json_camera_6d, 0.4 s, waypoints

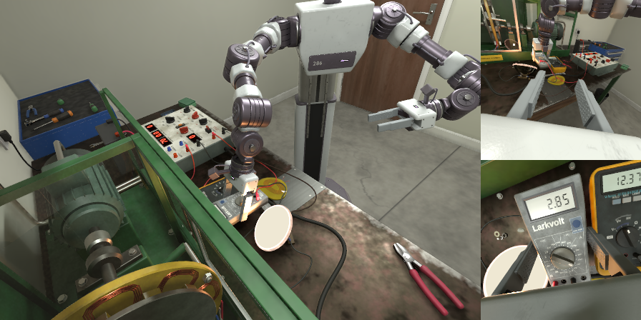R -18 143 789, -15 86 48, -54 -48 69, 87. L 392 -108 763, -97 21 14, 0 -56 83, 55. Camera 676, -11 -77 -62
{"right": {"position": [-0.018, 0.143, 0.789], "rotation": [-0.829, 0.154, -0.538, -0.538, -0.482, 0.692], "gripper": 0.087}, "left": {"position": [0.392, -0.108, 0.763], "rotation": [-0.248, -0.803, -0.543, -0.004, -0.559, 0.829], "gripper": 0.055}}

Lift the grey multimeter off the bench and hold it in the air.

{"right": {"position": [0.024, 0.096, 0.777], "rotation": [-0.769, 0.146, -0.622, -0.633, -0.305, 0.712], "gripper": 0.078}, "left": {"position": [0.300, -0.063, 0.781], "rotation": [-0.341, -0.826, -0.450, 0.113, -0.511, 0.852], "gripper": 0.030}}
